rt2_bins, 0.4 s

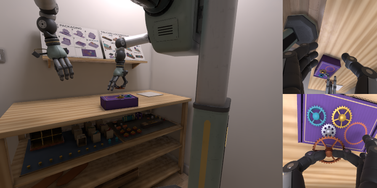R 513 -113 921, 1 5 -100, 22 97 5, 11, tips 0 -17 128, 23 78 145, 0 12 131, -23 79 145. L 539 266 1021, -4 -21 -98, 99 -14 -1, 53, tips 0 36 145, 23 -35 147, 0 -35 147, -23 -35 147. Base. Camera -178 624 1059, 55 -82 -18, -83 -56 1

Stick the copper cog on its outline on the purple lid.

0 133 189 126 128 128 128 255 128 128 128 128 128 128 128 128 128 128 128 128 128 128 128 128 128 128 147 128 128 128 128 128 128 128 128 128 128 128 128 128 128 128
